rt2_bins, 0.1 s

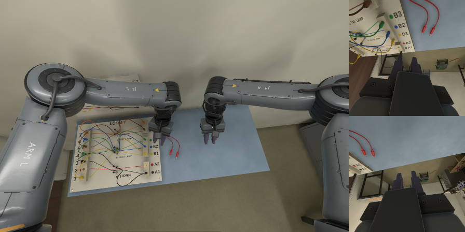R 356 -168 182, -50 -4 -87, 7 -100 0, 25. L 354 70 181, -47 16 -87, -33 -94 0, 25. Base. Head 0 69. Camera 216 -1 860, 36 0 -93, 0 -100 0

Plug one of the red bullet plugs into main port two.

0 128 128 128 128 128 128 186 128 128 128 128 128 128 186 129 119 127 128 128
